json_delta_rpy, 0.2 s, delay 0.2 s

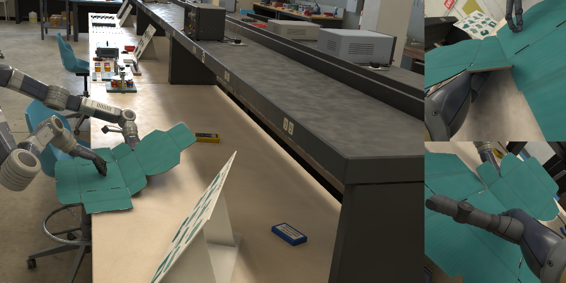R 418 -98 893, 5 1 -100, 96 26 5, 89, tips 123 3 33, 21 106 124, 3 108 123, -13 107 122, -29 103 103. L 619 51 838, 3 -30 -95, -7 95 -31, 30, tips 55 -103 77, 25 -142 99, 4 -154 102, -18 -144 98, -39 -121 88. Base. Camera 279 -1758 1623, 33 88 -33, 94 -33 7

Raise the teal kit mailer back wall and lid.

{"right": {"position": {"x": 0.2, "y": -0.7, "z": -0.4}, "grip": 0.89, "middle": {"middle_x": 0.9, "middle_y": -1.7, "middle_z": 0.2}}, "left": {"grip": 0.30, "thumb": {"thumb_x": -0.1, "thumb_y": -0.6, "thumb_z": -1.4}}}
